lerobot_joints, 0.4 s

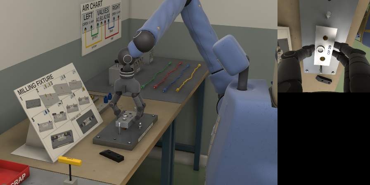R joints 152 12 -116 118 -50 49 24, 523 82 69, -2 0 -100, -100 8 2, 50, tips 0 -36 176, 15 37 178, -15 35 178. Torso joints 307. Base. Camera 134 1724 766, 19 -92 -33, -98 -21 2
{"j1.pos": 151.6, "j2.pos": 12.3, "j3.pos": -115.6, "j4.pos": 117.8, "j5.pos": -49.6, "j6.pos": 48.9, "j7.pos": 24.0, "grip.pos": 33, "thumb_x.pos": 0.0, "thumb_y.pos": -36.5, "thumb_z.pos": 176.2, "index_x.pos": 15.2, "index_y.pos": 36.8, "index_z.pos": 177.7, "middle_x.pos": -15.2, "middle_y.pos": 34.9, "middle_z.pos": 178.0, "t1.pos": 306.8, "forward.pos": 0.0, "left.pos": 0.0, "turn_left.pos": 0.0}

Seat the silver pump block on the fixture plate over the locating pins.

{"j1.pos": 150.1, "j2.pos": 12.3, "j3.pos": -115.5, "j4.pos": 118.8, "j5.pos": -49.4, "j6.pos": 46.9, "j7.pos": 24.8, "grip.pos": 23, "thumb_x.pos": 0.0, "thumb_y.pos": -8.9, "thumb_z.pos": 167.4, "index_x.pos": 15.2, "index_y.pos": 15.2, "index_z.pos": 172.0, "middle_x.pos": -15.2, "middle_y.pos": 14.3, "middle_z.pos": 172.2, "t1.pos": 307.0, "forward.pos": -0.2, "left.pos": 0.0, "turn_left.pos": 0.0}
